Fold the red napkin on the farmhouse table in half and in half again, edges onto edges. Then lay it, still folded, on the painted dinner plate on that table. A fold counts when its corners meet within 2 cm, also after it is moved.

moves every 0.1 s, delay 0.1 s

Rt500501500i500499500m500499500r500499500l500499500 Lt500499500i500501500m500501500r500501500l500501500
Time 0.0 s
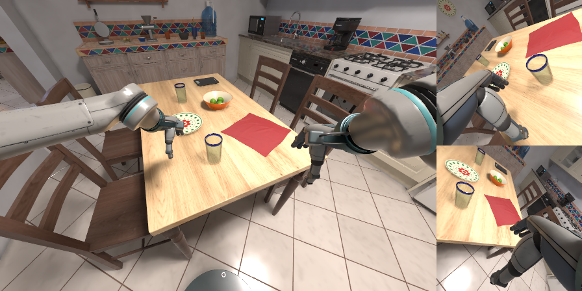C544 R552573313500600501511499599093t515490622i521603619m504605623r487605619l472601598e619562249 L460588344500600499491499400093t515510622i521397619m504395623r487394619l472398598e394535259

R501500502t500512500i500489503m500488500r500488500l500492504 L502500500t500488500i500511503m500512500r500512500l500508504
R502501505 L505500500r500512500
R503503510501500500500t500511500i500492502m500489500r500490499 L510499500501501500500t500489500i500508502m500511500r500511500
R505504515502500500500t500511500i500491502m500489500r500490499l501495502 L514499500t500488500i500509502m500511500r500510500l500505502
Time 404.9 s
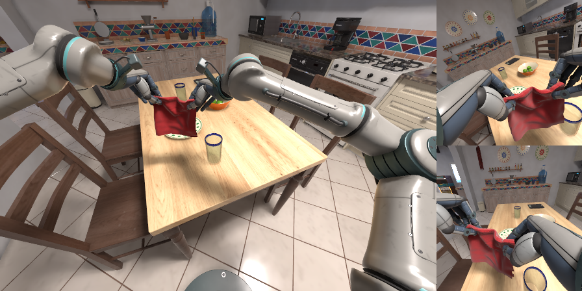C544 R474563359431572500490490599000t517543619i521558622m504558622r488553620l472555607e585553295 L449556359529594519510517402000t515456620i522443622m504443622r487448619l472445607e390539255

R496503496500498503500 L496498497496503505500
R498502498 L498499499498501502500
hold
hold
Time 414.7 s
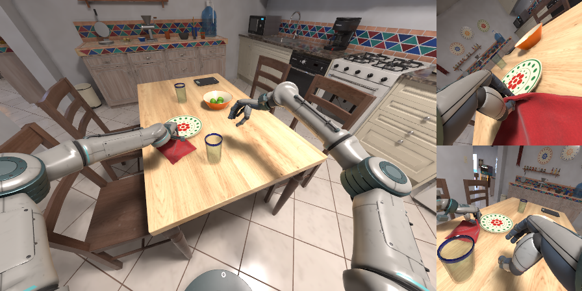C544 R517596388452587486447484583039t515521622i521575623m504575623r487576620l472577607e588576299 L441626398496594534502534406000t515456620i522443622m504443622r487448619l472445607e401561287

hold
L500499500e499502500
Re499503501 Le498504499
R500499499
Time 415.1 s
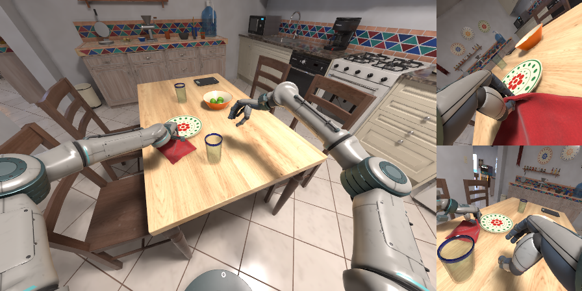C544 R517595388452587486447484583039t515521622i521575623m504575623r487576620l472577607e588576299 L441626398496594534502534406000t515456620i522443622m504443622r487448619l472445607e401562287

Re498506501 Le500504499
Re497508502 Le500506498
Re496509502 Le500509497
Re496508502 L500498500e500509497
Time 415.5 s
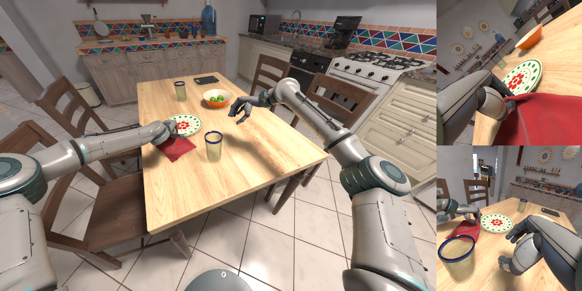C544 R517590388452587486447484583039t515521622i521575623m504575623r487576620l472577607e587574299 L441621398496594534502534406000t515456620i522443622m504443622r487448619l472445607e400560286

Re495510502 Le500510497
Re495510502 Le500511497
Re494510502 Le500512497
R500500500500500499500e494510502 Le500512497
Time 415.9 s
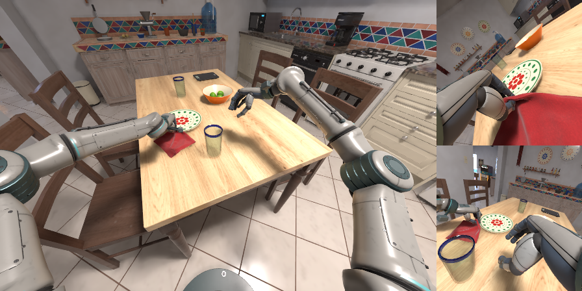C544 R517582388452587486447484584039t515521622i521575623m504575623r487576620l472577607e585570300 L441612398496594534502534406000t515456620i522443622m504443622r487448619l472445607e400556285

Re494510502 L500500500e501512497
R500500500500500500500e494509502 L500500500e501511497
Re495508501 Le501510498
Re496507501 Le501508498
